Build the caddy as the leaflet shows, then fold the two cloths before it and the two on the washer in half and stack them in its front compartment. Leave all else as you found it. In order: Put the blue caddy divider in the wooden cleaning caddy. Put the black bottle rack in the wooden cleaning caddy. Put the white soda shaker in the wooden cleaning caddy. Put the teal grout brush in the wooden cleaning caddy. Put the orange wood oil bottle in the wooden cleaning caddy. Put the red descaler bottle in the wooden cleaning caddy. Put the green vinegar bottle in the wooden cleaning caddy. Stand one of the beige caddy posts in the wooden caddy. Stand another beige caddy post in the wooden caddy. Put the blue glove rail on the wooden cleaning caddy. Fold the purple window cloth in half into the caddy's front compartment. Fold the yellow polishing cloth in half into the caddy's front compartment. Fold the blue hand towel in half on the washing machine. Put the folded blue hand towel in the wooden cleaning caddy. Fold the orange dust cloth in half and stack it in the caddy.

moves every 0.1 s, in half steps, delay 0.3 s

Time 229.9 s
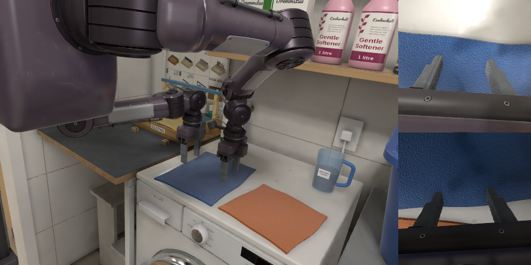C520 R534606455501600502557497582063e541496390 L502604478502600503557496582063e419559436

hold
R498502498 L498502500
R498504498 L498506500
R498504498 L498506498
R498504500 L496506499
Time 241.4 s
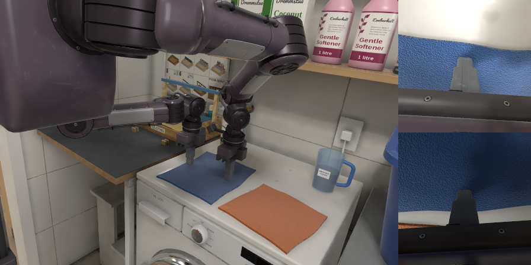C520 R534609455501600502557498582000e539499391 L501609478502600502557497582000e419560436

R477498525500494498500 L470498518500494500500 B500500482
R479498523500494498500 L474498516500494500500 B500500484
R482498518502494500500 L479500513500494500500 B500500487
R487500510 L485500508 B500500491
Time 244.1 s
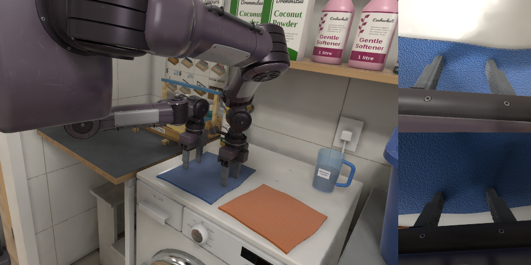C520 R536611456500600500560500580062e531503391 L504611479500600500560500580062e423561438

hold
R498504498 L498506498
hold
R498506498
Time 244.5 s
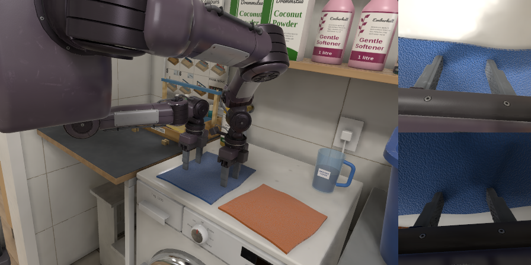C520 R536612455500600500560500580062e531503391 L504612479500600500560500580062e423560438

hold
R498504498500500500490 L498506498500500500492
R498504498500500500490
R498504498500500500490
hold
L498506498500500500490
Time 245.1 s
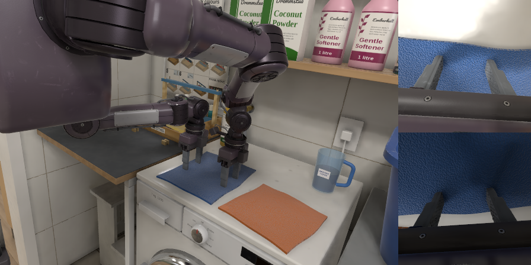C520 R536612456500600500560500580062e531504392 L504612479500600500560500580062e423560438

hold
R499504496500500500504 L498506498500500500509
hold
hold
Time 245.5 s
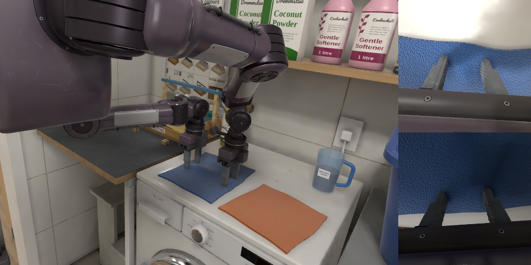C520 R536612456500600500560500580053e531504392 L504612479500600500560500580048e423561438

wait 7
R499506496
hold
hold
R499504496
hold
hold
hold
hold
hold
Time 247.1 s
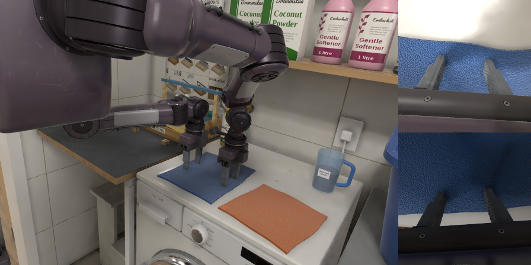C520 R536612456500600500560500580056e531504392 L504612479500600500560500580056e423561438

hold
R499506496
hold
hold
hold
R499504496 L498508498
hold
L498506498
R500506498
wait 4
R499504496
hold
hold
R499506496
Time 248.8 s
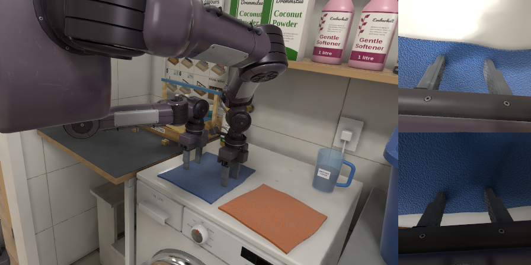C520 R536612456500600500560500580056e531504392 L504612479500600500560500580057e423560438

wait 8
R499506496500500500490 L498506498500500500490
R499506496500500500490 L498506498500500500490
R499506496500500500490 L498506498500500500490
hold
hold
L498508500500500500503
R500506498500500500495 L498506500500500500496
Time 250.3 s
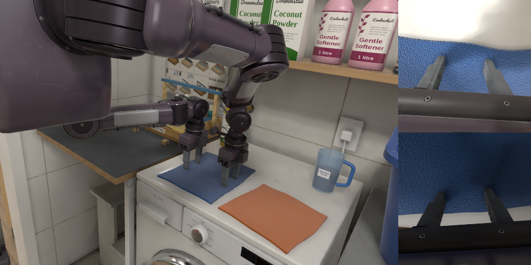C520 R536612456500600500560500580056e531504391 L504612479500600500560500580053e423561438

hold
hold
L498508498500500500491
hold
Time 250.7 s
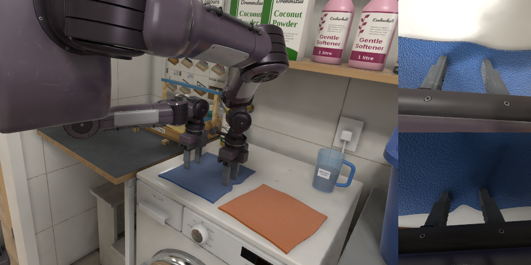C520 R536612456500600500560500580042e531504391 L504612479500600500560500580050e423561438

hold
R500506498500500500493 L498506498500500500494
hold
L498508500
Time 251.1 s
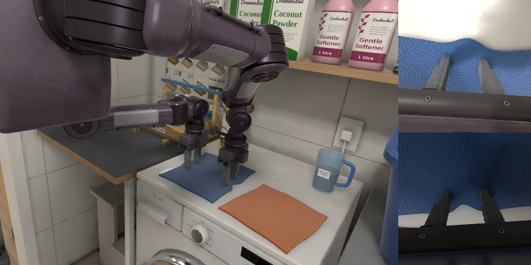C520 R536612456500600500560500580042e531504391 L504612479500600500560500580042e423561438

R500506498500500498504
R499506496
hold
R499506496498500500493 L498506500500500502493
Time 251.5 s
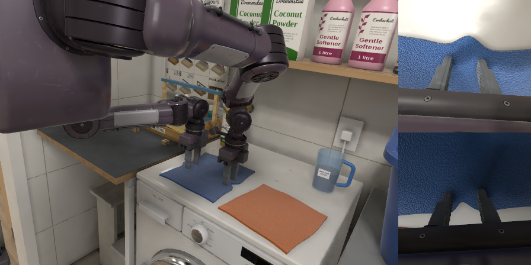C520 R536612456500600501560500580036e531504391 L504612479501600500560500580036e423561438

hold
R499506496500500500500
R499506496500500500504 L496506501500500500504
hold
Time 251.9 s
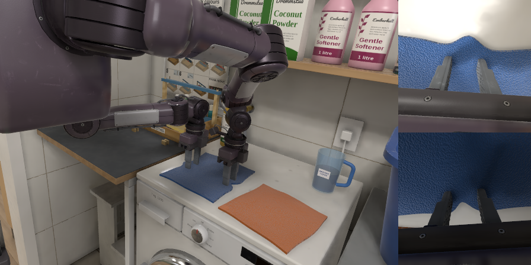C520 R536612456500600500560500580036e531504392 L504612479500600500560500580036e423560438

hold
R500506498500500500493 L496508499500500500493
hold
L498506498500500500493
hold
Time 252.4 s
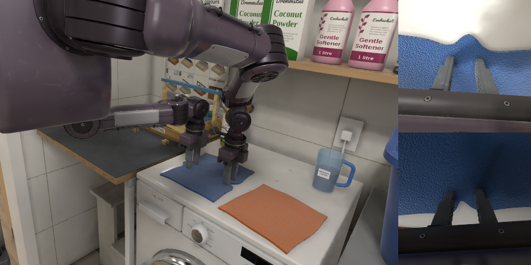C520 R535612456500600500560500580030e531504392 L504612479500600500560500580030e423560438

R499506496500500500493 L496508501500500502493
hold
R501506496498500500493 L496508501500498500493
hold
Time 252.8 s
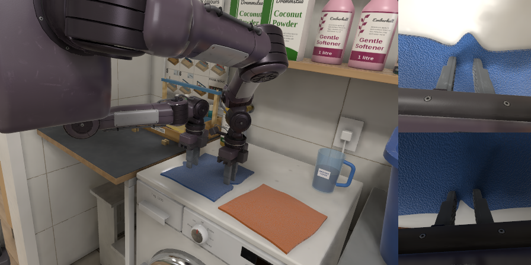C520 R535612456500600500560500580017e531504392 L504612479500600500560500580018e423560438

R501506496500502498496 L494508501500500500496
hold
R501506494500500500495 L496508499500500502495
hold
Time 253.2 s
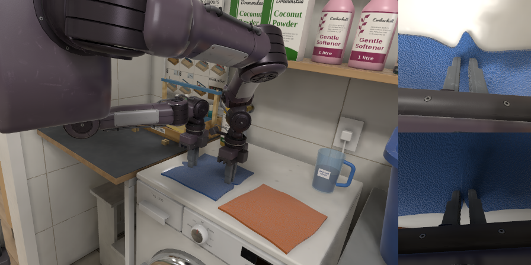C520 R535612456499600500560500580011e530504392 L504612479501600500560499580011e423560438

R501508496
hold
hold
hold
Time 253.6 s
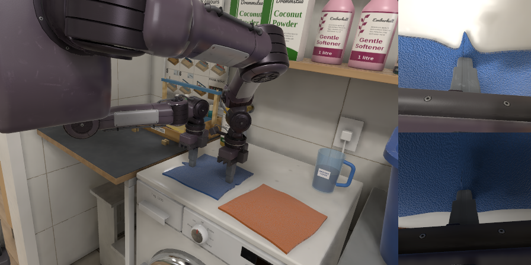C520 R535612456500600501560500580000e531504391 L504612479501600500560499580000e423561438

hold
R501506496
hold
hold
R500500498500500500500 L500500500500500500500
hold
R500500498
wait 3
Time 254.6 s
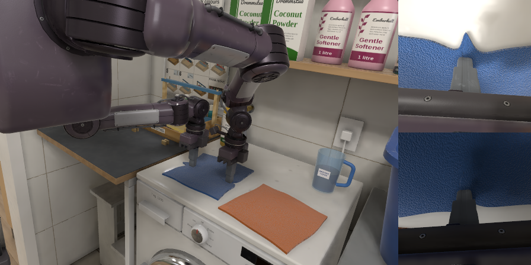C520 R535612456499600501560500580000e531504391 L504612479501600500560499580000e423561438

R498498498 L498498498
hold
hold
hold
R498498498500500500511 L498500500500500500511
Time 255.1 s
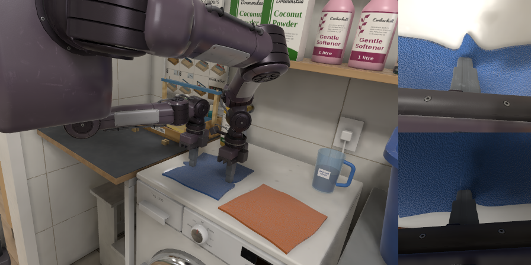C520 R535611456499600501560500580000e531504391 L504611479500600500560499580000e423561438

hold
hold
hold
hold
